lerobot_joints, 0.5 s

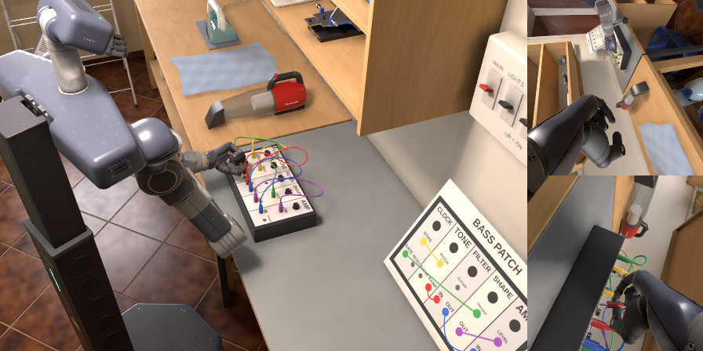R joints 21 26 -97 97 -51 -100 13, 444 -84 936, 49 -80 -33, 86 51 4, 0, tips 12 35 106, 21 54 107, 6 45 62, -10 43 56, -22 42 50. L joints -84 -67 124 73 117 -91 -133, 425 518 1111, 82 0 -57, 0 100 -1, 8, tips 18 -30 107, 18 -64 108, 7 -43 74, -10 -40 66, -21 -39 60. Torso joints 627. Base. Camera -356 -1067 2053, 49 56 -67, 73 -68 -3
{"right_j1.pos": 20.9, "right_j2.pos": 25.6, "right_j3.pos": -97.3, "right_j4.pos": 97.4, "right_j5.pos": -51.2, "right_j6.pos": -99.6, "right_j7.pos": 12.6, "right_grip.pos": 0, "right_thumb_x.pos": 12.0, "right_thumb_y.pos": 35.1, "right_thumb_z.pos": 106.1, "right_index_x.pos": 20.5, "right_index_y.pos": 54.1, "right_index_z.pos": 107.0, "right_middle_x.pos": 6.5, "right_middle_y.pos": 45.4, "right_middle_z.pos": 62.5, "right_ring_x.pos": -9.9, "right_ring_y.pos": 42.8, "right_ring_z.pos": 56.0, "right_little_x.pos": -21.9, "right_little_y.pos": 42.3, "right_little_z.pos": 50.5, "left_j1.pos": -83.8, "left_j2.pos": -66.7, "left_j3.pos": 124.0, "left_j4.pos": 73.2, "left_j5.pos": 116.6, "left_j6.pos": -91.3, "left_j7.pos": -132.7, "left_grip.pos": 9, "left_thumb_x.pos": 17.5, "left_thumb_y.pos": -30.2, "left_thumb_z.pos": 106.7, "left_index_x.pos": 17.7, "left_index_y.pos": -63.5, "left_index_z.pos": 107.7, "left_middle_x.pos": 6.7, "left_middle_y.pos": -43.4, "left_middle_z.pos": 73.5, "left_ring_x.pos": -9.7, "left_ring_y.pos": -39.8, "left_ring_z.pos": 66.1, "left_little_x.pos": -21.0, "left_little_y.pos": -39.4, "left_little_z.pos": 59.5, "t1.pos": 627.3, "forward.pos": 0.0, "left.pos": 0.0, "turn_left.pos": 0.0}

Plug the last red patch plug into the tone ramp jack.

{"right_j1.pos": 23.7, "right_j2.pos": 24.8, "right_j3.pos": -100.4, "right_j4.pos": 97.8, "right_j5.pos": -52.2, "right_j6.pos": -99.6, "right_j7.pos": 13.5, "right_grip.pos": 0, "right_thumb_x.pos": 16.1, "right_thumb_y.pos": 49.6, "right_thumb_z.pos": 98.3, "right_index_x.pos": 21.4, "right_index_y.pos": 41.9, "right_index_z.pos": 99.1, "right_middle_x.pos": 6.5, "right_middle_y.pos": 45.4, "right_middle_z.pos": 62.6, "right_ring_x.pos": -10.0, "right_ring_y.pos": 42.8, "right_ring_z.pos": 56.0, "right_little_x.pos": -21.5, "right_little_y.pos": 42.3, "right_little_z.pos": 50.5, "left_j1.pos": -83.8, "left_j2.pos": -66.7, "left_j3.pos": 124.0, "left_j4.pos": 73.3, "left_j5.pos": 116.6, "left_j6.pos": -91.3, "left_j7.pos": -132.7, "left_grip.pos": 9, "left_thumb_x.pos": 17.6, "left_thumb_y.pos": -30.2, "left_thumb_z.pos": 106.7, "left_index_x.pos": 17.4, "left_index_y.pos": -63.9, "left_index_z.pos": 107.6, "left_middle_x.pos": 6.6, "left_middle_y.pos": -43.5, "left_middle_z.pos": 73.7, "left_ring_x.pos": -9.8, "left_ring_y.pos": -39.8, "left_ring_z.pos": 65.5, "left_little_x.pos": -21.2, "left_little_y.pos": -39.4, "left_little_z.pos": 59.3, "t1.pos": 627.2, "forward.pos": 0.0, "left.pos": 0.0, "turn_left.pos": 0.0}
